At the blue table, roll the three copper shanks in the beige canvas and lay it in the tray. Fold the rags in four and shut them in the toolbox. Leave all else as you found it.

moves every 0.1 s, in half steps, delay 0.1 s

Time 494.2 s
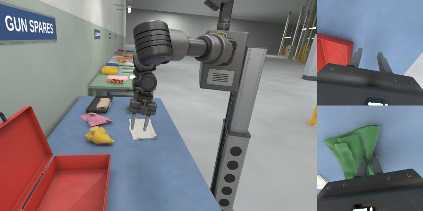C518 R462637629500600494493506600013e509527639 L482595446486599498598514517045e494502393

R501506501501500499493
hold
R501506501501500501494
R501504501501500501494
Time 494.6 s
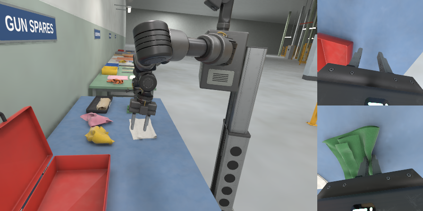C518 R462637630500600495493505600011e509527639 L482595446486599498598514517045e494502393

R501506501500500500494
hold
hold
hold
hold
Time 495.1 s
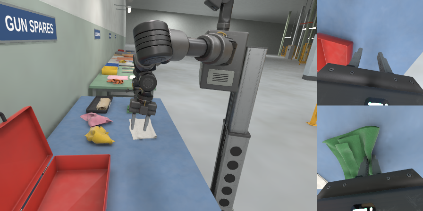C518 R462637630500600494493506600011e509527639 L482595446486599498598514517045e494502393

R501488499
R503472494
R501452487501498501500
R504438482503496500500
R501428476503494500500
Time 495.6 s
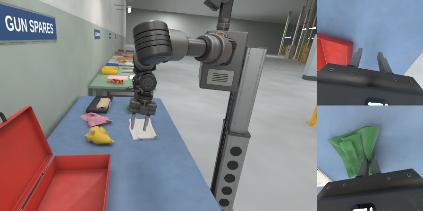C518 R462631628500600495492505600010e510521642 L482595446486599498598514517045e494502393

R502428472504492498500
R502432466506490500500
R503434465506490500500
R503436462506490500500
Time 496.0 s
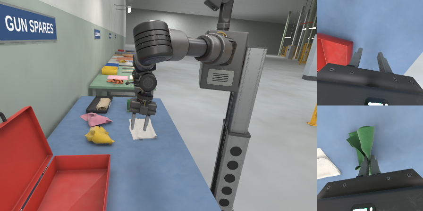C518 R463617622500600498487502599008e510511643 L482595446486599498598514517045e494502393

R503438462503490500500
R502438458503488500500
R502436455501488499500
R500436450500488500500
